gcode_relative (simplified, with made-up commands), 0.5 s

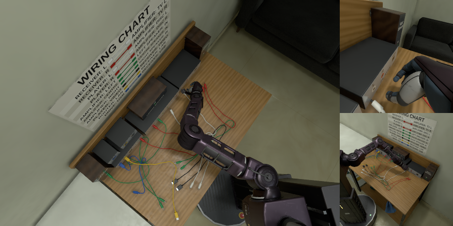R 240 -678 84, 35 -35 -87, -71 -71 0, 13, tips 12 22 104, 13 58 105, 6 36 62, -8 33 55, -18 33 50. Base. Camera 410 -252 1240, -3 -24 -97, -99 14 0

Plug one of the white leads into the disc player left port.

G91 G1 X6.1 Y13.5 Z-9.2 A0.0 B0.0 C-2.0 S6.7
M100 (thumb) 0.1 2.2 0.0
M100 (index) -0.4 -2.5 -0.5
M100 (middle) -1.0 0.0 0.9
M100 (ring) 0.1 0.5 -0.1
M100 (little) 0.9 0.0 -0.1
